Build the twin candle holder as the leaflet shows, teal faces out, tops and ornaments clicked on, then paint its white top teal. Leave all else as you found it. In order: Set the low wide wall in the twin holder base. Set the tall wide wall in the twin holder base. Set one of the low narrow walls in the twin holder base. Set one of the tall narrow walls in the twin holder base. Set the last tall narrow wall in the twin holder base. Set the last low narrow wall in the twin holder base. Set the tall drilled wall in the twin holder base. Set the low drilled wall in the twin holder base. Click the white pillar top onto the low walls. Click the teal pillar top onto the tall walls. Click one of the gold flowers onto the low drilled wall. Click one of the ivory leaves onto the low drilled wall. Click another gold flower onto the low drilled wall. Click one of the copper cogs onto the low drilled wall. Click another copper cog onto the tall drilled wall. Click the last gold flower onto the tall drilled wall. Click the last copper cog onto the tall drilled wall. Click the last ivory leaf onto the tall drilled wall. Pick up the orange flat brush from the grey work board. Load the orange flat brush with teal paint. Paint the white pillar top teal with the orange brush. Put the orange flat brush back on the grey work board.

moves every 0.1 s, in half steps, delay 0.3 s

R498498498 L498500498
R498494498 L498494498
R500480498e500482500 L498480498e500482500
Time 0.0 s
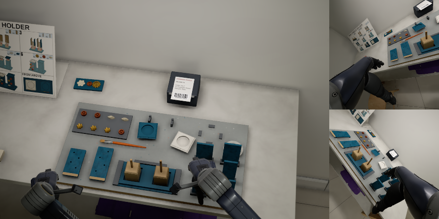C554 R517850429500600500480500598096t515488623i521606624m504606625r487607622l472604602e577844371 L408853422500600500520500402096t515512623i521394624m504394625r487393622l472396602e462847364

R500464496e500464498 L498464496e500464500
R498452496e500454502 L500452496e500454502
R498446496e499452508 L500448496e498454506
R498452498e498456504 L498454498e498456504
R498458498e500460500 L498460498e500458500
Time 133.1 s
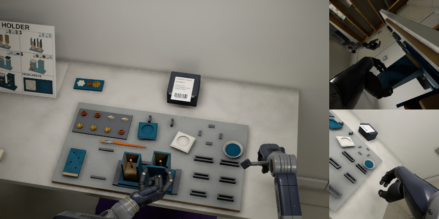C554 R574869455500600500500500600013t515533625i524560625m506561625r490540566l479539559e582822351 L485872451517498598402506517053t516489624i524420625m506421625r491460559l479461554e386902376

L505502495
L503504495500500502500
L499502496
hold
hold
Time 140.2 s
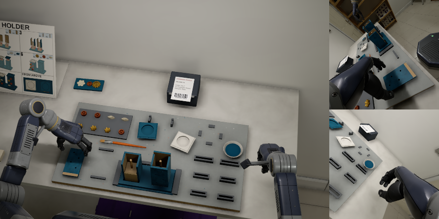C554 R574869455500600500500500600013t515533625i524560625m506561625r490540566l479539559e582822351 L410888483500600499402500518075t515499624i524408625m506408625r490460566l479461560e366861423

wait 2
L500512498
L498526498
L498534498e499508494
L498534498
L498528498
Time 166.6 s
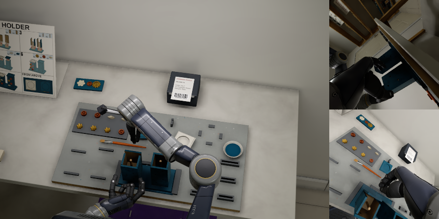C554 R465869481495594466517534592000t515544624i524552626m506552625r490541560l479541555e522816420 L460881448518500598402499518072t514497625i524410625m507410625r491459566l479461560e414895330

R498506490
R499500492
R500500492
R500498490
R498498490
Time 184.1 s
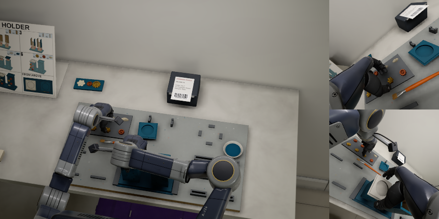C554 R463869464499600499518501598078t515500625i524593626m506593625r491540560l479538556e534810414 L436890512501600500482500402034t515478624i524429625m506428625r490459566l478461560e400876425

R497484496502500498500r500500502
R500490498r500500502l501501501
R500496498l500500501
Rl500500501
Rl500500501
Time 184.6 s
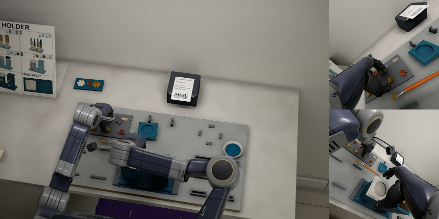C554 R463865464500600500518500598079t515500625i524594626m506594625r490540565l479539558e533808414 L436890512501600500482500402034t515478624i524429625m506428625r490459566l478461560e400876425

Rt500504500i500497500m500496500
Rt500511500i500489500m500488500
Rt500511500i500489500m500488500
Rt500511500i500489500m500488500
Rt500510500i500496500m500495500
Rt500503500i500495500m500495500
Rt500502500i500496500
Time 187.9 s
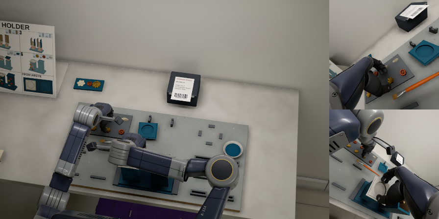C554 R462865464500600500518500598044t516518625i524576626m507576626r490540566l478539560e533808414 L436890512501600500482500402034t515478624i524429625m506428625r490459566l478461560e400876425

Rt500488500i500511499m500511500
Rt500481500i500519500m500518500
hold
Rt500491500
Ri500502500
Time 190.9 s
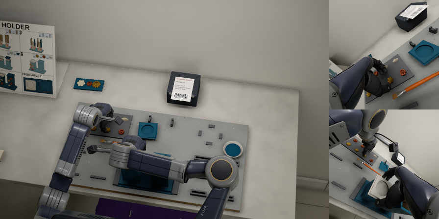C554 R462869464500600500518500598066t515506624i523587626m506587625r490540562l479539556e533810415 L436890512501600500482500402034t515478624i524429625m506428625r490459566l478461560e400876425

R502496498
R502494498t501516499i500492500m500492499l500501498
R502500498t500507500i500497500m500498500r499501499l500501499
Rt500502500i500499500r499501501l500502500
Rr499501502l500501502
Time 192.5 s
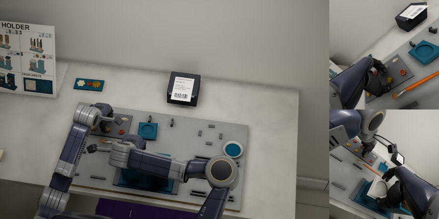C554 R463868464500600500518499598059t515510624i524583626m506583625r490541561l478540555e533809414 L436890512501600500482500402034t515478624i524429625m506428625r490459566l478461560e400876425

Rt500501500i500501500m500500501
Rt500498500i500502500m500502500
R501510496t500497500i500503500m500503500
Rt500497500i500504500m500504500
Rt500493500i500507500m500508500r500500501l500500501
Rt500491500i500510500m500511500r500499503l501499502
Rt501492500l501499503
Rt500498500i500503500m500503500r500499503
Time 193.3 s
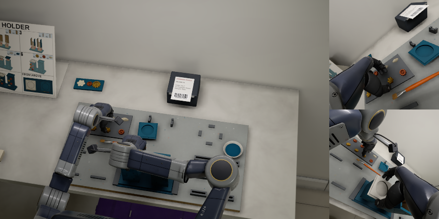C554 R463869464500600500518500598069t515504624i524588626m507588625r490541561l478540555e533809415 L436890512501600500482500402034t515478624i524429625m506428625r490459566l478461560e400876425

Rt500501500i500499500m500499500r500500502l500500502
R500490498r500500502
R500474498l500500501
R500464498r500500501
R502466498
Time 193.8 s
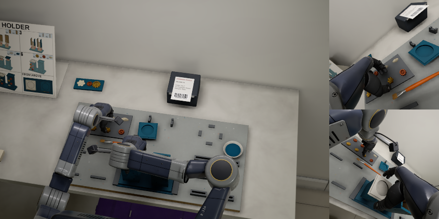C554 R463869464501600500518500598084t515498624i524596626m507596625r490540565l479539558e533809415 L436890512501600500482500402034t515478624i524429625m506428625r490459566l478461560e400876425

R502476498
R500488498
hold
hold
hold
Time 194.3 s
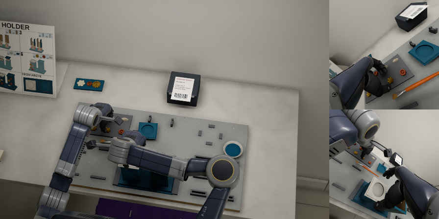C554 R463862464500600500518500598083t515498624i524595626m507596625r490540566l478539559e533807414 L436890512501600500482500402034t515478624i524429625m506428625r490459566l478461560e400876425

L499498496
R499498496 L497498496 B501499500
R495498495 L495498495 B502498500
R493500493 L495500493 B503496500
R493500493e492494501 L490500492 B503495500
R490500492 L488498492 B504494500
R486498488 L486496490 B505494500
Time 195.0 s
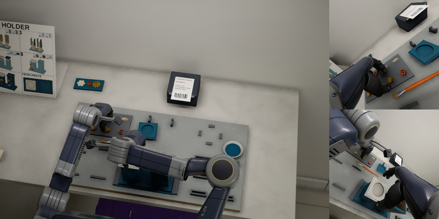C554 R462861464500600500518500598083t515498624i524595626m507596625r490540566l478539559e533806414 L436890512501600500482500402034t515478624i524429625m506428625r490459566l478461560e401876425

R483498487 L486498488 B506493500
R481498487 L483500487 B507492500
R481498487 L479500486 B508491500
R479500486 L479498486 B508490500
R479500484 L479498486e482506493 B508489499
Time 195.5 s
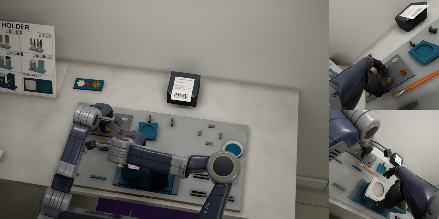C554 R462862464501600500518500598083t515498624i524595626m507596625r490540566l478539559e534805417 L436890512501600500482500402034t515478624i524429625m506428625r490459566l478461560e402878425

R476498482 L477498484 B509488499
R476498482 L474498482 B510488500
R475498484 L474498483 B510488500
R475500484 L474500482 B510488500
R472500481e474496503 L472498483 B510487500
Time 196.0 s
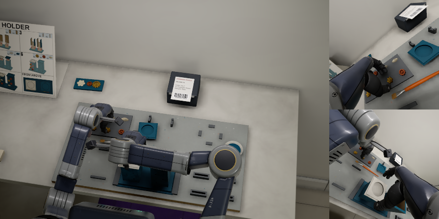C554 R463862463501600500518500598083t515498624i524595626m507596625r490540566l478539559e535806422 L437890512501600500482500402034t515478624i524429625m506428625r490459566l478461560e405880426

R472498481 L472498481 B510487500
R474498481 L474498481 B510487500
R474500481 L474498482 B510487500
R474500482 L472498483 B510487500
R476498482 L476498482 B510488500
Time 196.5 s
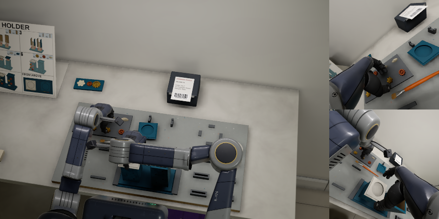C554 R463862464501600500518500598083t515498624i524595626m507596625r490540566l478539559e536805427 L437890512501600500482500402034t515478624i524429625m506428625r490459566l478461560e409884427

R476498482 L476498482 B510488500
R477500484 L477498484 B509489500
R479500484 L477498484 B508489500
R479498484e480496500 L479498484 B508490499
R481498485 L481498485 B508491500
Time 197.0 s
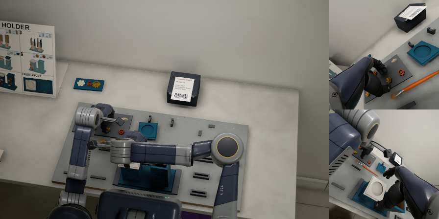C554 R464862463501600500518500598083t515498624i524595626m507596625r490540566l478539559e537806432 L438890511501600500482500402034t515478624i524429625m506428625r490459566l478461560e414886427

R484498489 L484498489 B507492500
R486500490 L484500491 B506492500
R486498488 L488498490 B505493500
R490498490 L490498490 B505494500
R492498491 L490498492 B504495500
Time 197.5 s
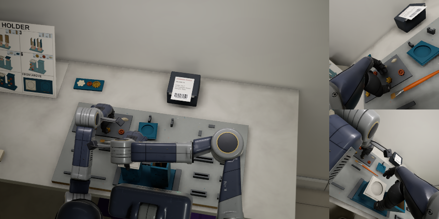C554 R464862463501600500518500598083t515498624i524595626m507596625r490540566l478539559e537805435 L438890511501600500482500402034t515478624i524429625m506428625r490459566l478461560e418888428

R493498493 L493498493 B503497500
L497498494 B502498500
R497500496
R501500496
L502498498
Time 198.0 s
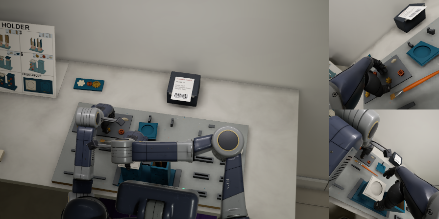C554 R464862463501600500518500598083t515498624i524595626m507596625r490540566l478539559e537806437 L438890511501600500482500402034t515478624i524429625m506428625r490459566l478461560e421889428

hold
hold
R523486494500496500500 L507494495500508500500t500505500i500495500m500495500
R547476489500490500500 L512490490500518500500t500513500i500487500m500487500
R573474486500486500500 L520488488500526500500t500521500i500479500m500480500
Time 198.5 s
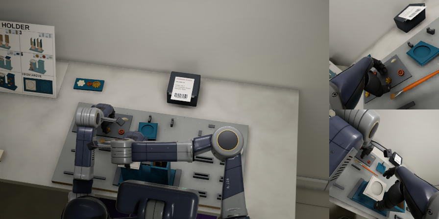C554 R464862463501600500518500598083t515498624i524595626m507596625r490540566l478539559e538806437 L438890511501600500482500402034t515478624i524429625m506428625r490459566l478461560e421889428

R590478483500484500500 L526488489500532500500t500521500i500479500m500480500
R600484481500484500500e615516484 L531488492500534500500t500514500
R602486479500482500500e617522474 L531490494502534500500
R602488481500482500500e618516459 L534492496502536500500m500498500
R602492481498482500500e618516445 L534492496500536500500
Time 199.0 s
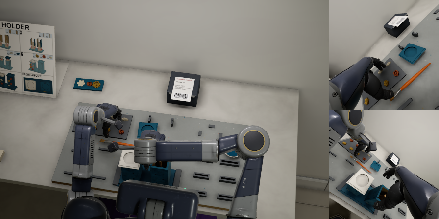C554 R481856460500600501507499600083t515498624i524595626m507596625r490540566l478539559e555803436 L443888509501600500461500408079t515500624i524405626m506406625r490459566l478461560e420887429

R602494479498484500500e614524434 L534492498500536500500
R602496479500484500500e609532422 L534494498500534500500
R602496481500482500500e603542411 L532494498500534500500
R602498481500482498500e594552405 L533494500500536500500
R604502480498482498500e582558395 L535496500500536500500
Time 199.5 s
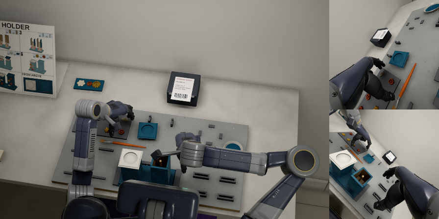C554 R509854455500600500490500600083t515498624i524595626m507596625r490540566l478539559e587809423 L452886509500600500432500426086t515504624i524403626m506403625r490459566l478461560e420884434

R602504481498484500500e566560390 L533496500500534500500
R594508482500484500500e548562397 L533494500500534500500
R583512484500484500500e533556408 L533496500502536498500
R563514488500488500500e517548432 L531498500502536498500
R541514492500492498500 L531500500500534500500
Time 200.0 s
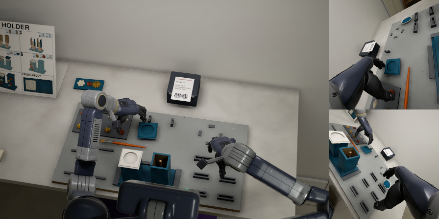C554 R537855451500600500474500597083t515498624i524595626m507596625r490540566l478539559e612823396 L461885509500600499412499453086t515504624i524403626m506403625r490459566l478461560e422879439

R519510494 L531500500500534500500
L531502500500534500500
L529504501500534500500
R498498498 L522508500500530500500
L516508499502522500500
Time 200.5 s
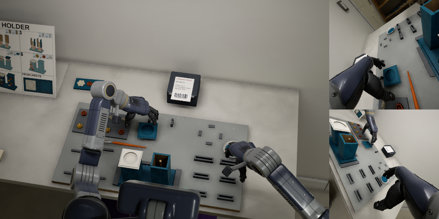C554 R550858449500600500466500594083t515498624i524595626m507596625r490540566l478539559e617834379 L470885510500600500401500485086t515504624i524403626m506403625r490459566l478461560e425872445

L510506498502514500500
L504504497500508500500
L500500498
hold
hold
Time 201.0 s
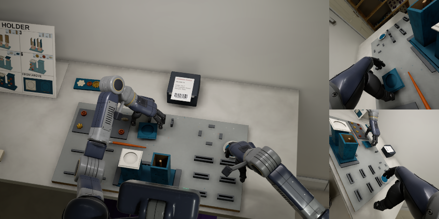C554 R550858449500600500466500594083t515498624i524595626m507596625r490540566l478539559e617834379 L475887510500600500400500507086t515504624i524403626m506403625r490459566l478461560e429867449

hold
hold
R498500498 L498498498
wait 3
L498512498
L498524498
L498532498
L498532498
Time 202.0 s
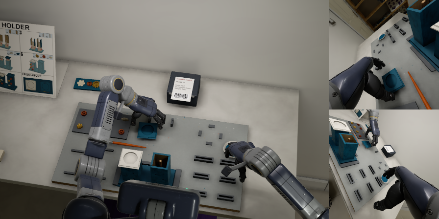C554 R550858449500600500466500594083t515498624i524595626m507596625r490540566l478539559e617834379 L475887511500600500400500507086t515504624i524403626m506403625r490459566l478461560e429867450

L496528499
L498522498
L500512498
hold
hold
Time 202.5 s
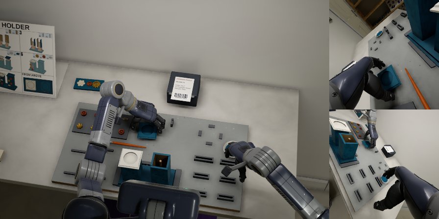C554 R550858449500600500466500594083t515498624i524595626m507596625r490540566l478539559e617834379 L474896511500600500400500507086t515504624i524403626m506403625r490459566l478461560e429870448

Lt500495500i500504500m500504500
Lt500494500m500505500
Li500504500
Lt500495500i500504500m500505500
Lt500495500i500504500m500505500
Lt500495500i500504500m500505500
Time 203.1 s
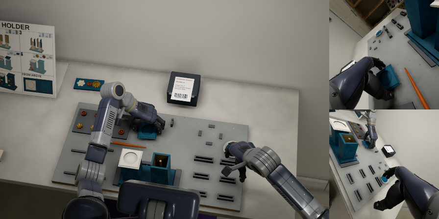C554 R550858449500600500466500594083t515498624i524595626m507596625r490540566l478539559e617834379 L475897511500600500400500507077t515499624i524406626m506407625r490459566l478461560e429871447

Lt500495500i500504500m500501500
Lt499500500i500504500
Lt500492500i500502500m500504499r500500499
Lt501484500i499506500m500508499r500500497l501500497
Lt502477499i499509500m500511499
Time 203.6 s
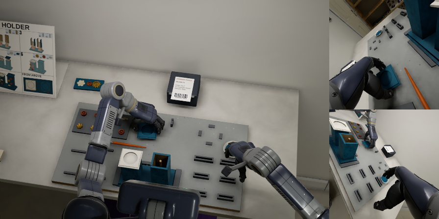C554 R550858449500600500466500594083t515498624i524595626m507596625r490540566l478539559e617834379 L475897511500600500400500507069t515495624i524411625m506410626r490459566l478461560e429871447

Lr500500497
Lt501478498i500510500m500511499r500500497l501500498
Ll501500498
Lr500500497l500500498
Ll501502500
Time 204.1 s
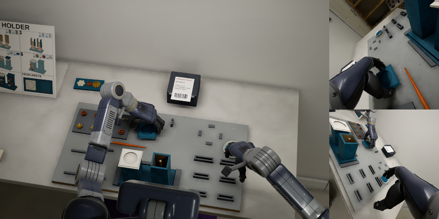C554 R550858449500600500466500594083t515498624i524595626m507596625r490540566l478539559e617834379 L474897511500600500400500507067t515493625i523411625m506412625r490460563l479461557e429871447

hold
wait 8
L498482498
L498464498
L498460498
L500464498l500501500
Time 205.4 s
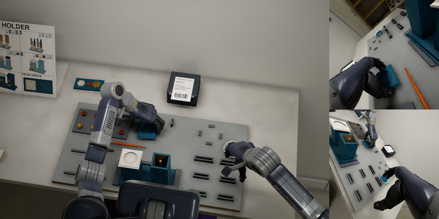C554 R550858449500600500466500594083t515498624i524595626m507596625r490540566l478539559e617834379 L474896511500600500400500507066t515493624i524412625m507412625r491460560l480463555e429871447

L500476498
hold
hold
hold
Lt499519502i500495500m500494501r500500504l500498503
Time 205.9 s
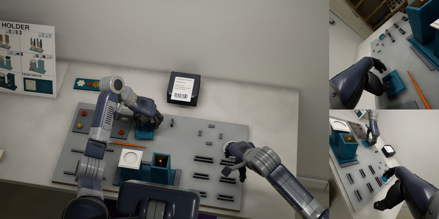C554 R550858449500600500466500594083t515498624i524595626m507596625r490540566l478539559e617834379 L474888511500600500400500507035t516472622i523421625m506422624r491460559l479463555e429867450

Lt499528502i500486500m500485501
Lt499530501i500482500m500481501
Lr499500502
Lr499500502l500499501
Lt500502500
Lr500500502
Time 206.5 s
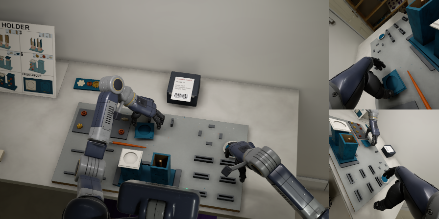C554 R550858449500600500466500594083t515498624i524595626m507596625r490540566l478539559e617834379 L474888511500600500400500507079t515500625i523406626m506406626r491460563l479462558e429867450

Ll500500501
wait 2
L496502499500500498500
L491508498500498498500
L489512498499496496500
L487514498501496496500
L489510498
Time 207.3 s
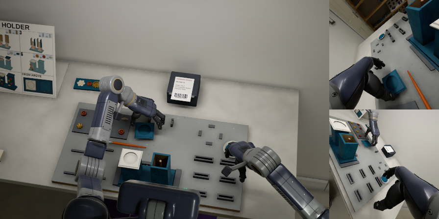C554 R550858449500600500466500594083t515498624i524595626m507596625r490540566l478539559e617834379 L474888511500600500400500507087t515504624i523403625m506402625r490460566l479461560e429867449

hold
hold
hold
L500512498
L500526498
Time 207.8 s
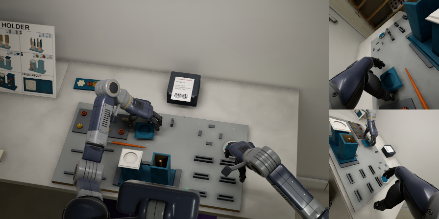C554 R550858449500600500466500594083t515498624i524595626m507596625r490540566l478539559e617834379 L472891511502600500400502505087t515504624i523403625m506402625r490460566l479461560e428870448

L500530498
L500524498
L499512496
hold
hold
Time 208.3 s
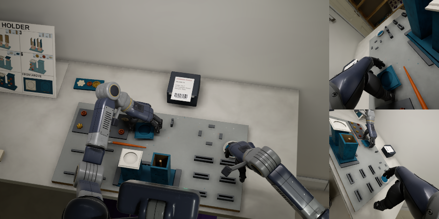C554 R550858449500600500466500594083t515498624i524595626m507596625r490540566l478539559e617834379 L472896511502600500400502505087t515504624i523403625m506402625r490460566l479461560e428872447

hold
Lt500495500i500505500m500505500
hold
Li500505500m500505500
Lt500496500i500505500m500505500
Lt500496500i500505500m500505500
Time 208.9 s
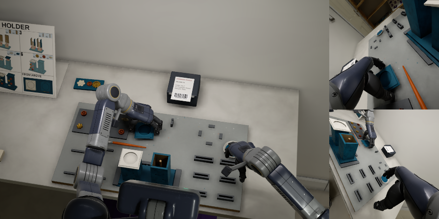C554 R550858449500600500466500594083t515498624i524595626m507596625r490540566l478539559e617834379 L472897511502600500400502505081t515502625i523405626m506405625r490460566l479461560e428872446

Lt500496500i500505500m500505500
Lt500496500i500505500m500505500
Lt500501500i501500500m500501500
Lt500492500i500503500m500503499r500500499l500500499
Lt501483500i500506500m500506499r500500497l501500497
Lt501477499i499510500m500509499
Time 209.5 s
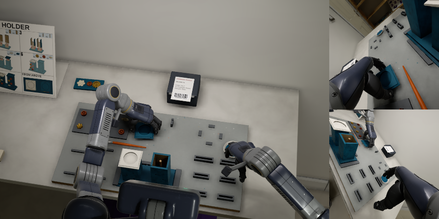C554 R550858449500600500466500594083t515498624i524595626m507596625r490540566l478539559e617834379 L472897511502600500400502505069t515497624i523413625m506413625r490460566l479461560e428872446

Lt501479499r500500497l501499497
Lt501479499i499512500m500511499r500500497l501500497
Ll501500498
Lr500500497l500500498
hold
